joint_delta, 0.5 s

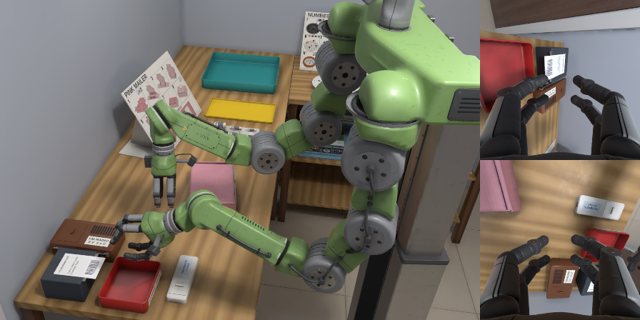R joints -4 11 33 75 115 163 22, 540 -134 171, 0 14 -99, -4 99 14, 34, tips 18 -25 146, 18 25 147, -18 25 146, -18 -25 146. L joints -19 -8 22 97 150 65 -2, 620 58 179, 83 -10 -55, 55 -5 83, 38, tips 19 27 146, 18 -26 147, -18 -27 147, -18 27 146. Torso joints 761. Base. Camera 349 969 1070, -1 -82 -57, -100 0 3

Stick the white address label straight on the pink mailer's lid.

R500501499500501499501499t500500500i500500499m500500500r500500500 L507550398396493231659490t500496500i500505500m500505500r500496500 B500500500
